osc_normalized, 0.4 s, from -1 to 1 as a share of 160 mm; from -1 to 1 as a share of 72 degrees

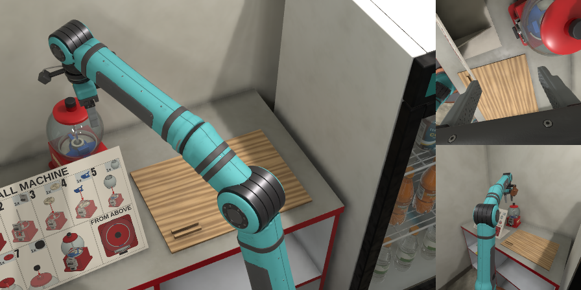R 640 340 341, 1 -7 -100, 100 3 0, 79. Base. Camera -682 507 1569, 65 -25 -72, -35 -94 2

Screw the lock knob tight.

done
